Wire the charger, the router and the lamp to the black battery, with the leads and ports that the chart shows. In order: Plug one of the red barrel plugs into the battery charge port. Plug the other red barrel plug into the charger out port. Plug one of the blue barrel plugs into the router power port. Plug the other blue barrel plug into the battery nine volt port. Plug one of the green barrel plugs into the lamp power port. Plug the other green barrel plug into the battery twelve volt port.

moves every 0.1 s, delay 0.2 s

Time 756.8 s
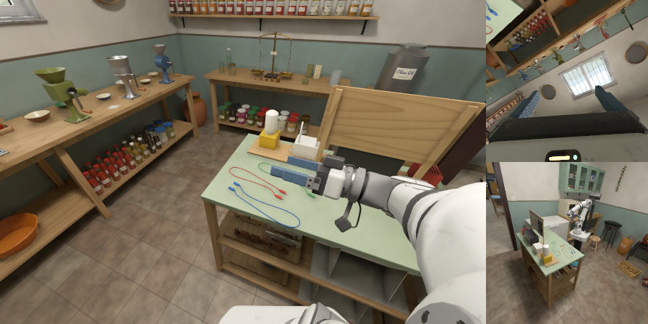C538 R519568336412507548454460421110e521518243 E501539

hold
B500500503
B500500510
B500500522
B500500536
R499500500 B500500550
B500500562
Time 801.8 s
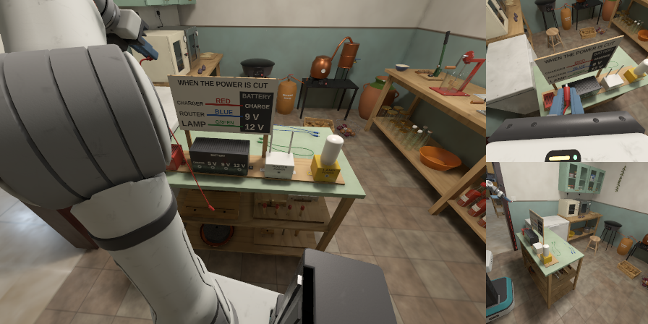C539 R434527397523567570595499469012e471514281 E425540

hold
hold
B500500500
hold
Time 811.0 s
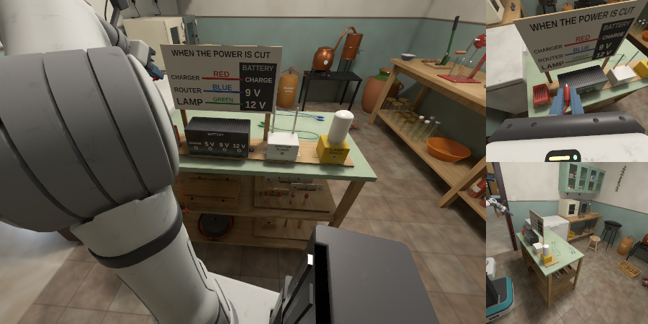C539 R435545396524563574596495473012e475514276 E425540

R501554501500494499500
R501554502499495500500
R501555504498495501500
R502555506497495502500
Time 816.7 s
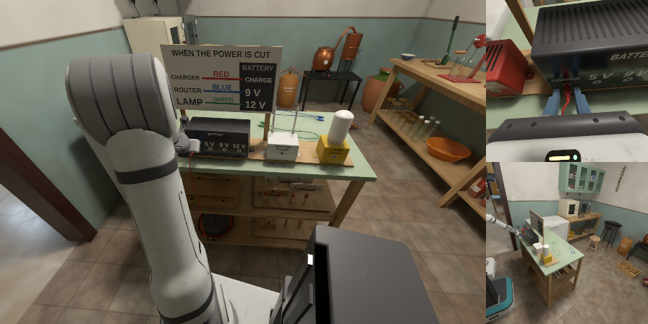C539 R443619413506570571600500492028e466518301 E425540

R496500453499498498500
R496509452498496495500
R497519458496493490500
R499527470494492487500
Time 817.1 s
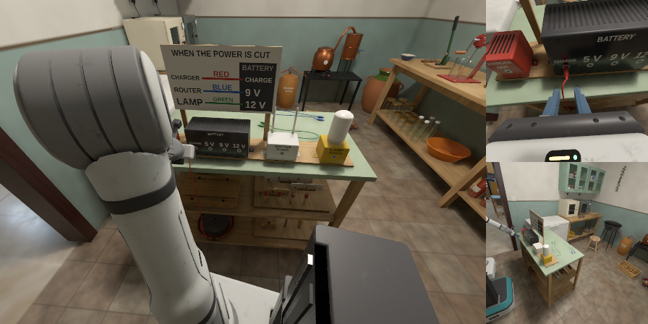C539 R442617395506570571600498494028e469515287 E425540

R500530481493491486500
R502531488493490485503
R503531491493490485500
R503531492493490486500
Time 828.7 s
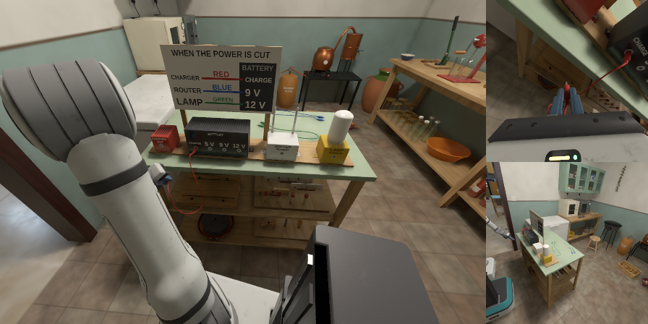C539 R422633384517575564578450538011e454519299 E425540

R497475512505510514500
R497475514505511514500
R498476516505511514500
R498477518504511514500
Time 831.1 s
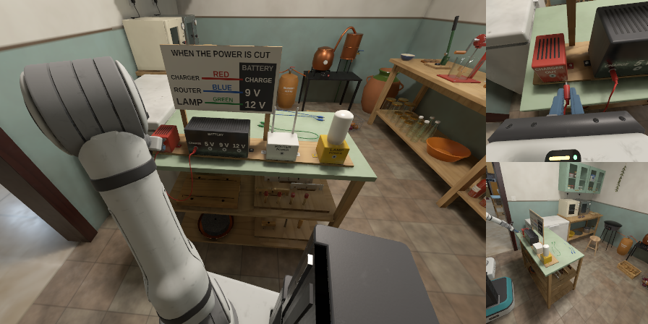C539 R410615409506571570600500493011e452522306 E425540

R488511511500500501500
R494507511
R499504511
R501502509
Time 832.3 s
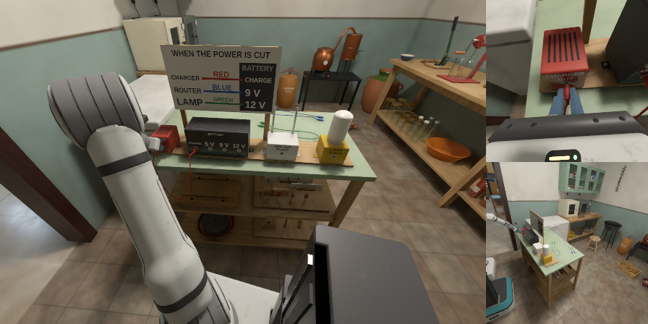C539 R404622419505572569600500492011e446528317 E425540

hold
hold
hold
R501501507
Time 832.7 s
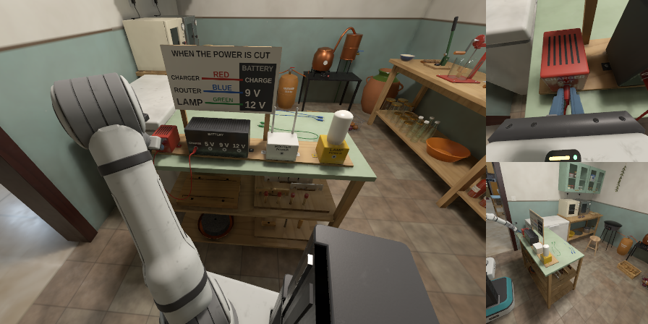C539 R404622420505573568600500492012e446528317 E425540

R501501504
R500501500
R500501498
R500501497
hold
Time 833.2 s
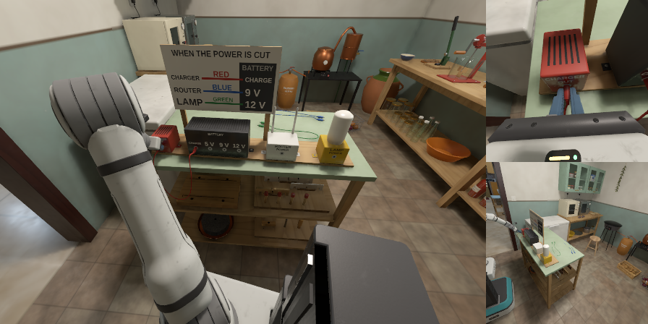C539 R404622420505572570600500492012e446528316 E425540

hold
R500500497499500500516
hold
hold
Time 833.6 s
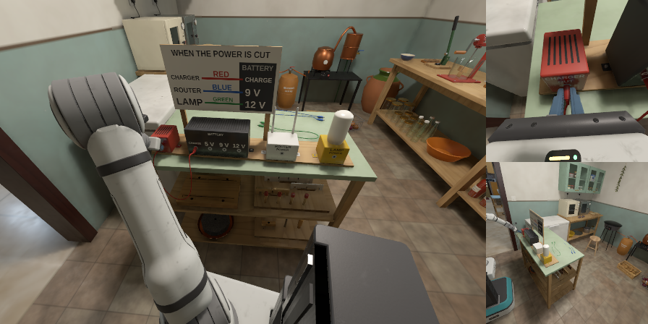C539 R404622419505571570600500492012e446528316 E425540

hold
R500500500
hold
R500496496
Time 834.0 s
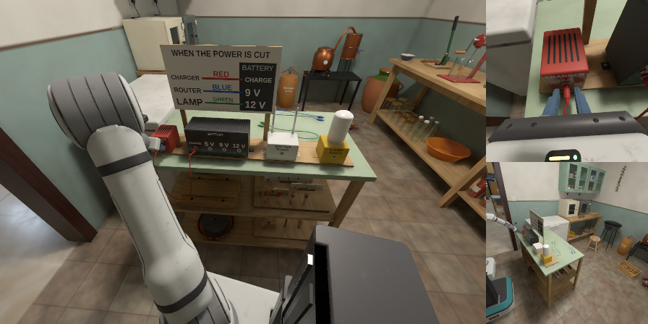C539 R404622419505572570600500492028e446528316 E425540

R499489489
R498482483500499499500
R498479479499497499500
R498473476497494499500
R499466473495490498500
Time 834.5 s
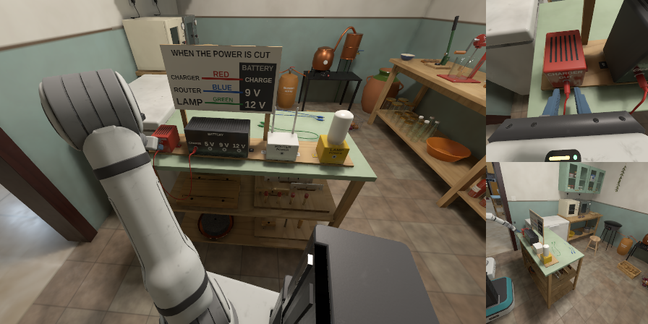C539 R404617414505572570600499494028e449524309 E425540

R499460474496488498503
R500457476497487500500
R501455479498486501504
R502453481499485501500
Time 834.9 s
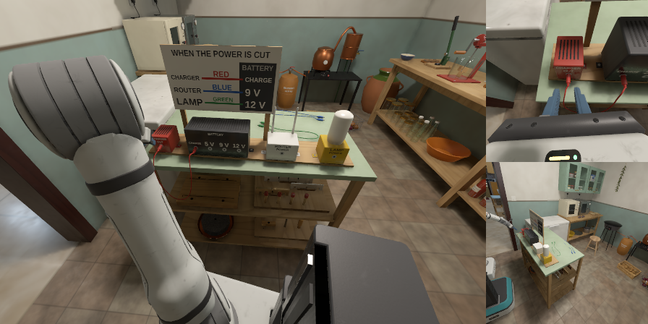C539 R403601403496575566600497509029e459518295 E425540

R502453484501485502500
R503452486503485502500
R504452488504485502500
R504454489506486502503
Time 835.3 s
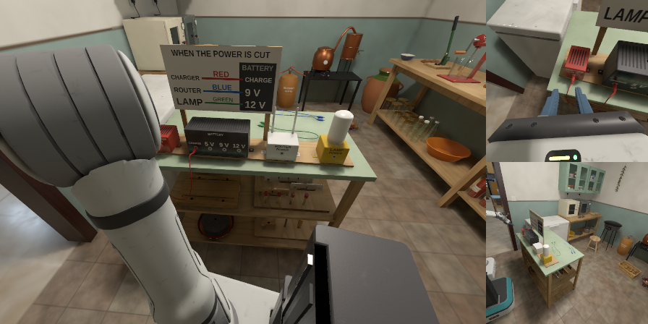C539 R404581395479575563595500531032e470514282 E425540

R503461492506488502500
R502471495505491502500
R501483498503494501500
R501493499
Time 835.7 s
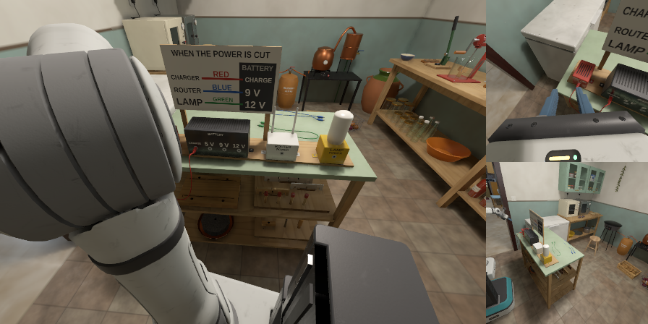C539 R406562391464568564587500549035e476514274 E425540

hold
hold
hold
B499500501
B497500502
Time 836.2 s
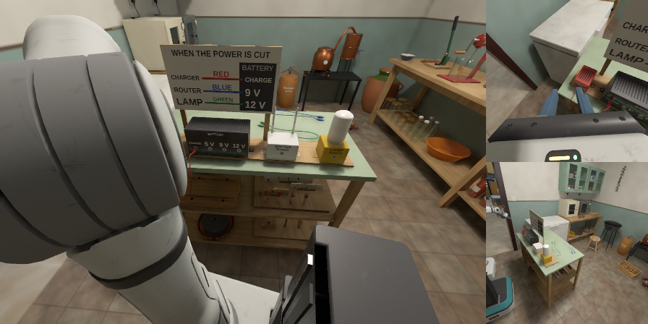C539 R406559390462567563586500552035e476514273 E425540

B494500504
B492500506
B490500509
B488500513
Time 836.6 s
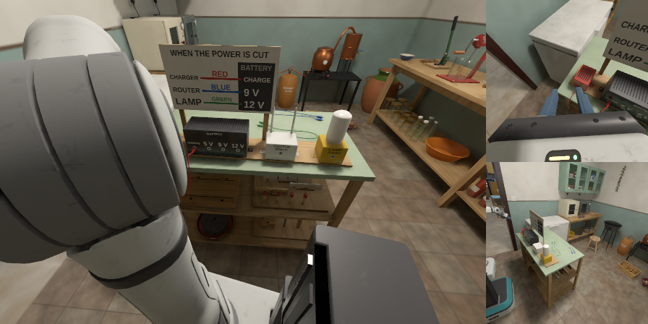C539 R406560390462567563586500552035e476514273 E425540

B485500516
B482500518
B480500520
R499500500 B479500522
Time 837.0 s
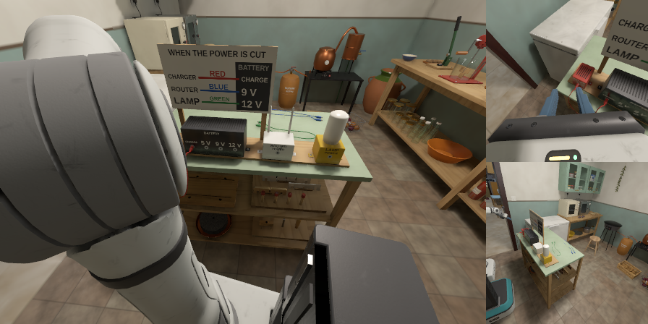C539 R406560390462567563586500552035e476514273 E425540

B477500525
B474499527
B471499530
R501499499 B469499531
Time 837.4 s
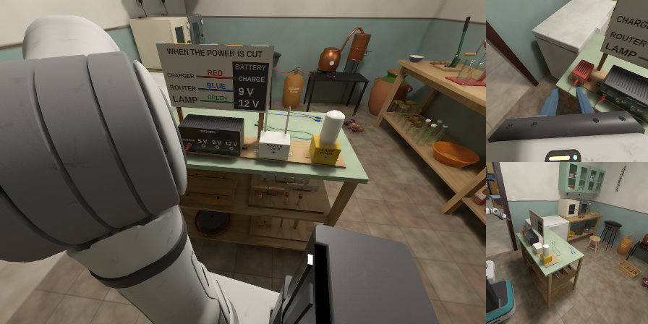C539 R406560390462567563586500552035e475514274 E425540

B467499533
B466498534
B464498536
B462497537
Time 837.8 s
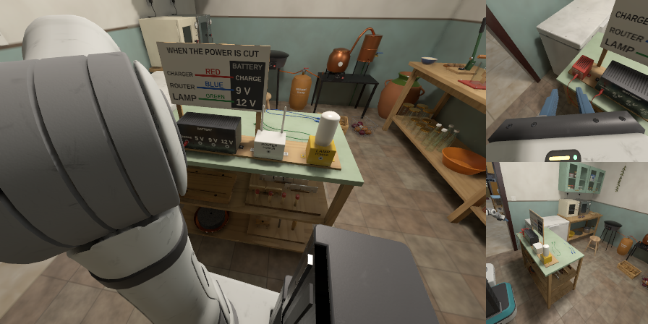C539 R406559390462567563586500552035e476514273 E425540

R501500500 B460497538
B458497539
B456497539
B454496540
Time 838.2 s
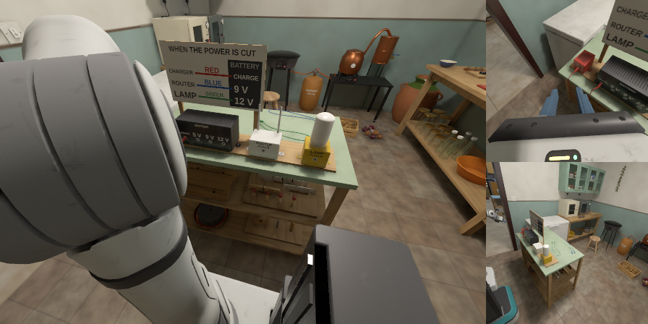C539 R406560390462567564586500552035e477514273 E425540

B453496540
B452496539
B451496537
B449495537
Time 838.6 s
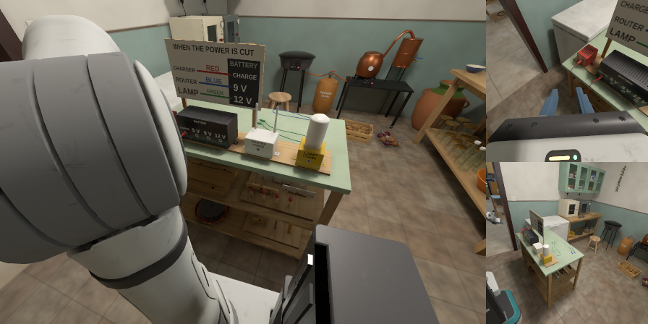C539 R406559390462567564586500552035e476514273 E425540

B447495537
B446496537
B445496537
B443495538
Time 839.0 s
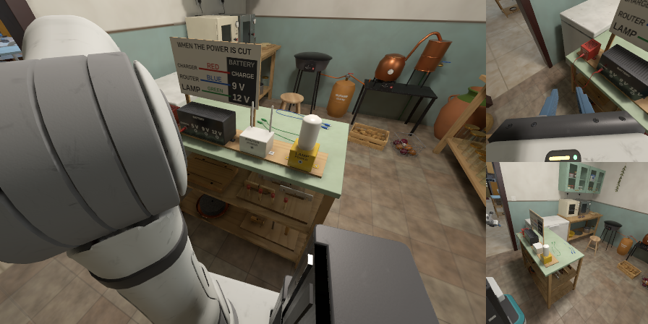C539 R406559390462567563586500552035e476514273 E425540

B442496537
B442496536
B442496537
B440495537
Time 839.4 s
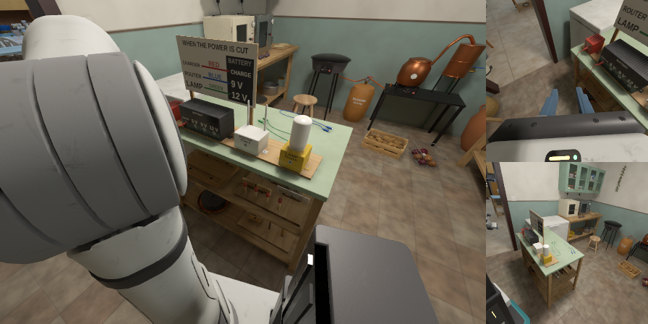C539 R406559390462567564586500552035e476514273 E425540

B439495537
B439496538
B438496538
B438495540
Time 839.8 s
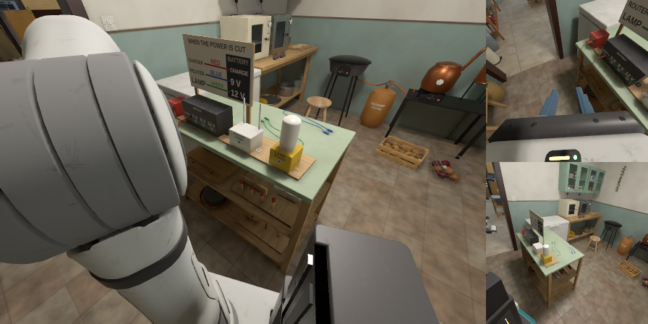C539 R406560390462567564586500552035e477514273 E425540

B437495542
B436495540
B437496537
B437496538
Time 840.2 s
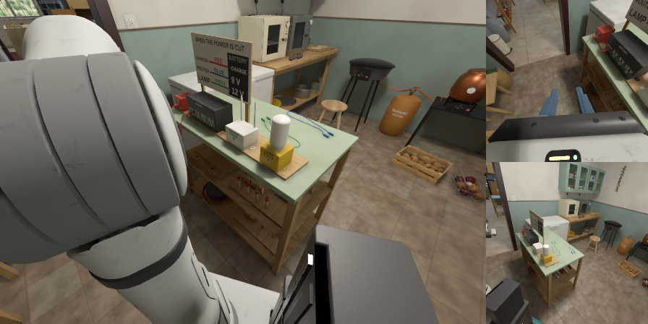C539 R406559390462567563586500552035e476514273 E425540

B436495538
B437496538
B437495540
B436494540
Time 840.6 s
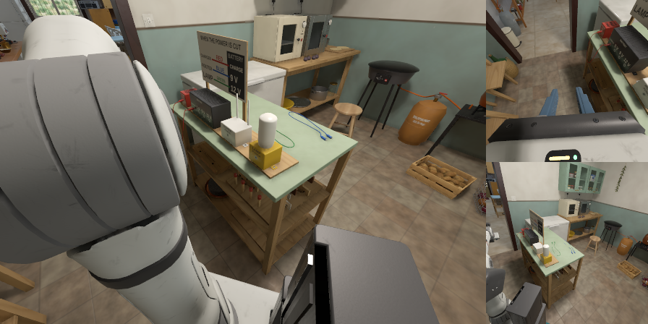C539 R406559390462567564586500552035e476514273 E425540

B436495537
B437496536
B438495537
B439495538
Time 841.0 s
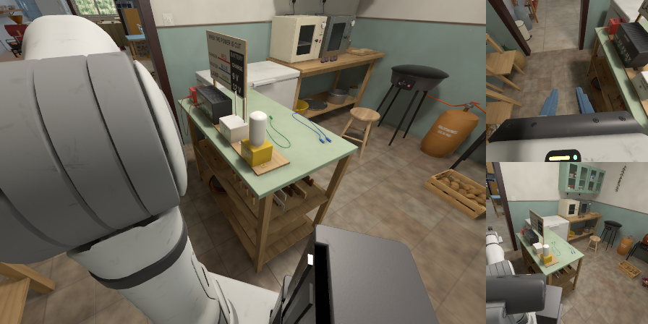C539 R406560390462567564586500552035e477514273 E425540

B439495537
B439495534
B440496533
B441496533
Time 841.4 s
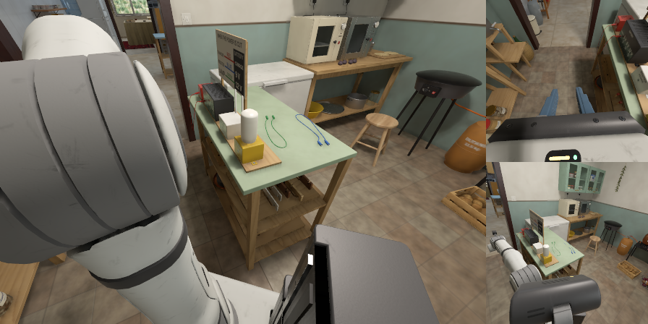C539 R405559390462567563586500552035e476514273 E425540

B442496533
B444496532
B445496532
B446496531
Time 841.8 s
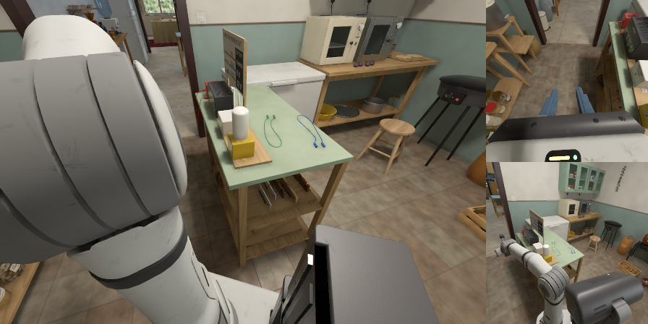C539 R406559390462567564586500552035e476514273 E425540

B447496531
B449496530
B451496529
B453496527
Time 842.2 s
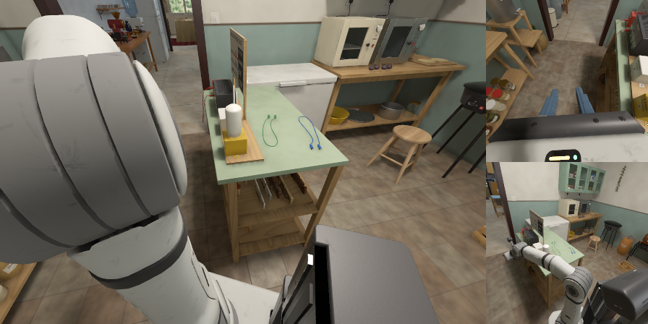C539 R406560390462567564586500552035e473514274 E425540

B455495526
B456495526
B458495524
B460495522
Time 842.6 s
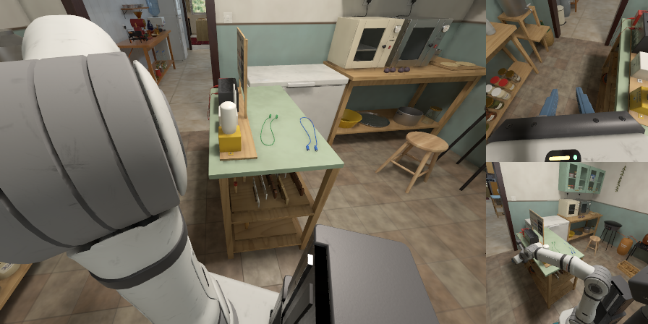C539 R406560390462567564586500552035e476514273 E425540

B462495521
B464495519
B466495518
R500500501 B468495516
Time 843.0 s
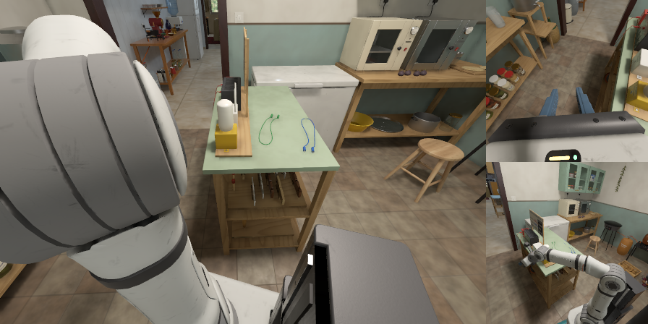C539 R406559390462567563586500552035e476514273 E425540

R501500501 B471495514
B473495512
B474495510
B476495508
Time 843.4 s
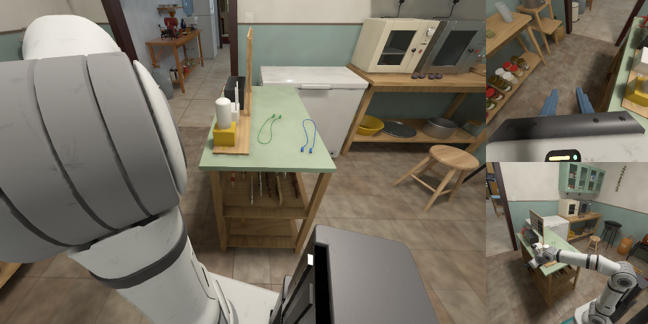C539 R406559390462567564586500552035e476514273 E425540

B478495506
B480495506
B482495506
B485495506
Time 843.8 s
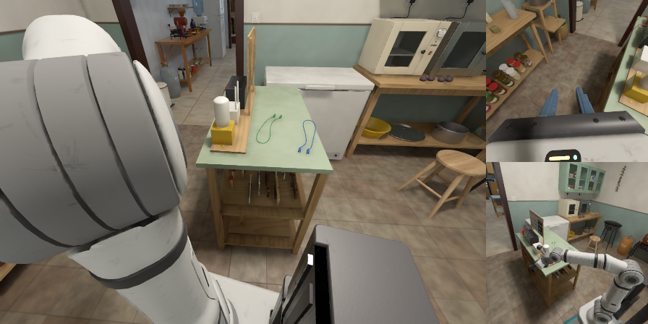C539 R406559390462567564586500552035e475514274 E425540

B487495506
B489495506
B491495505
B493495505
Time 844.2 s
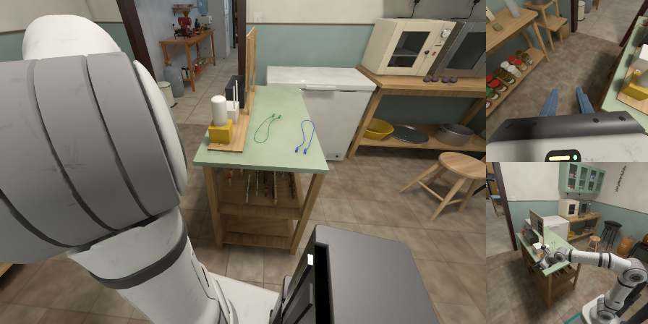C539 R406559390462567564586500552035e476514273 E425540

B496495505
B498495505
hold
B498495507
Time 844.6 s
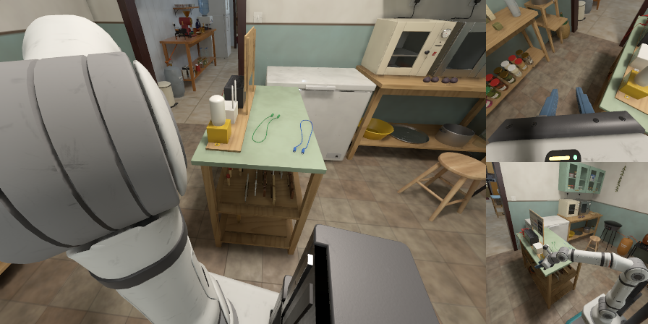C539 R406560390462567563586500552035e476514273 E425540

B496495509
B493495510
B490495511
B487495512
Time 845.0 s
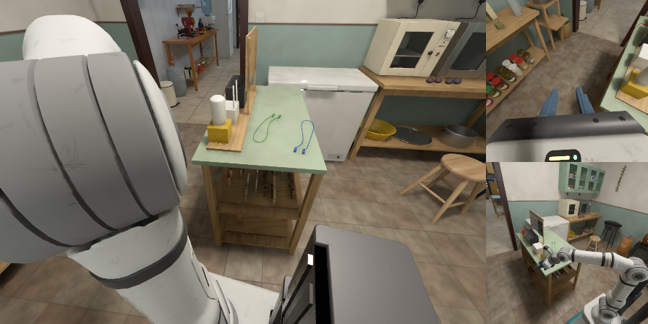C539 R406560390462567563586500552035e476514273 E425540

B485495513
B482495514
B479496515
B476496516
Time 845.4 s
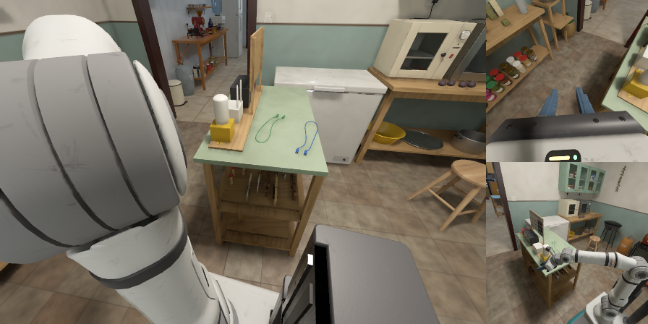C539 R406560390462567563586500552035e477514273 E425540

B474496520
R500500500 B472496522
B469496525
B466496528
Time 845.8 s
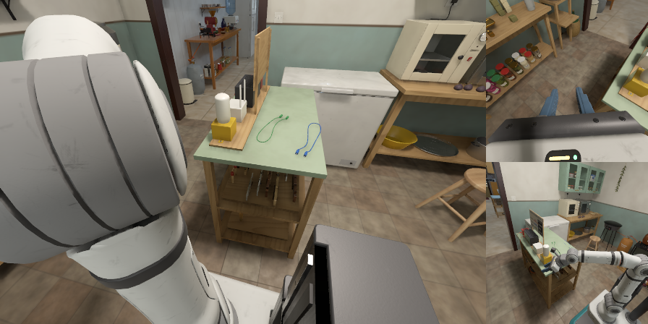C539 R406559390462567564586500552035e476514273 E425540

B464497531
B462497535
B459496540
B457496543
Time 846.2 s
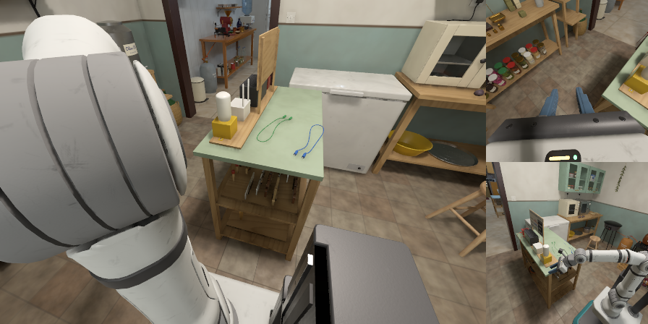C539 R406560390462567563586500552035e477514273 E425540

R499500499 B456496545
B454496546
B452496545
B450496547
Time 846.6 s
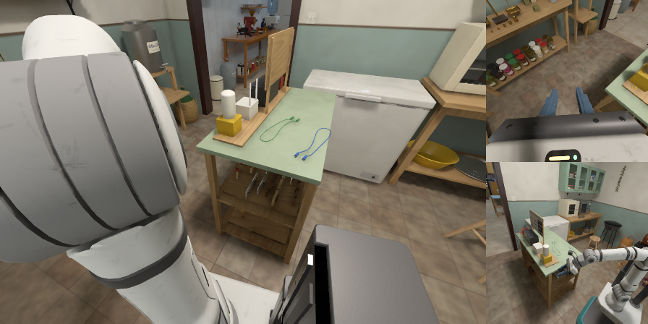C539 R405560390462567563586500552035e476514273 E425540

B449496551
B448496553
B446495554
R500500500 B444495555
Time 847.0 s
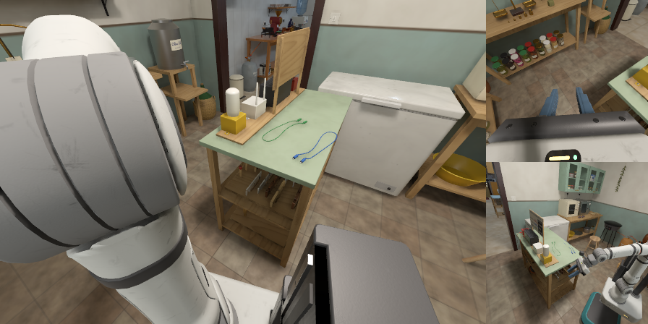C539 R406560390462567564586500552035e476514273 E425540

B442495556
B441495558
B440494561
B440495561
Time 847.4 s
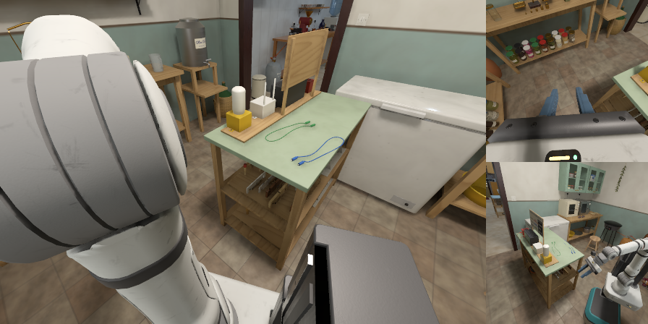C539 R405560390462567563586500552035e477514273 E425540

B440493561
B438492559
B439494557
B437492558
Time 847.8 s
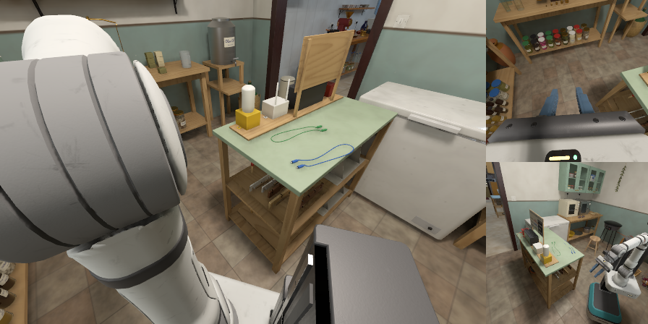C539 R405559390462567563586500552035e475514273 E425540

B436492557
B436494554
B436493555
B436492554
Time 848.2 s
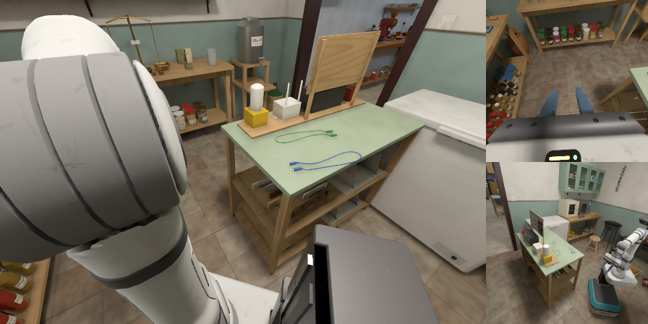C539 R406559390462567564586500552035e477514274 E425540

B438494554
B437492552
B438493552
B440494552
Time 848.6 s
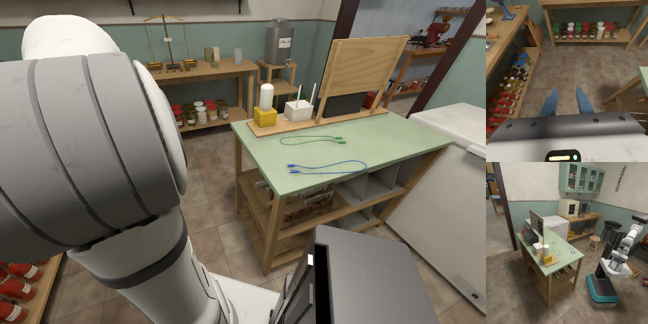C539 R405560390462567564586500552035e476514273 E425540

B440492550
B442493550
B443493551
B443491549
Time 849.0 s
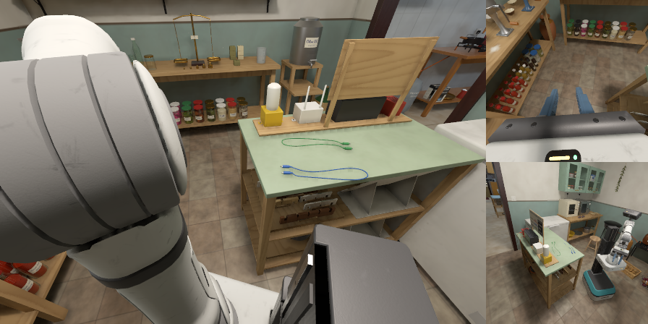C539 R405559390462567563586500552035e476514273 E425540

B447492550
B447491546
B448490543
B450492541
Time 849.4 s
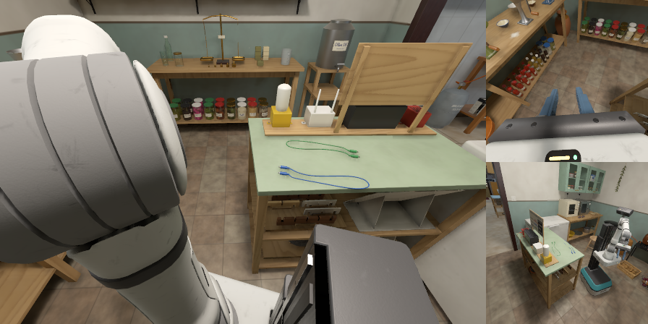C539 R406560390462567564586500552035e477514273 E425540

B451490540
R503500502 B454490540
B457491539
B458489536
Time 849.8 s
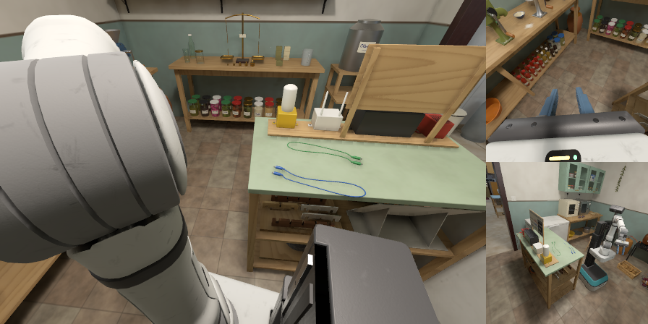C539 R405559390462567563586500552035e476514273 E425540

B459490536
B461490533
B463489531
B465489530
